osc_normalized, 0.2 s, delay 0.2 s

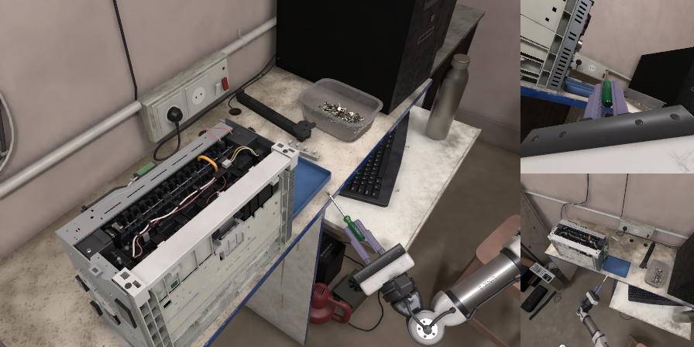R 729 -62 816, 88 -26 39, -45 -70 56, 15. Camera 543 493 1521, 44 -57 -70, -80 -60 -1

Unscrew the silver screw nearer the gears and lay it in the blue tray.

[0.150, -0.039, -0.047, 0.005, 0.025, -0.001, 1.00]
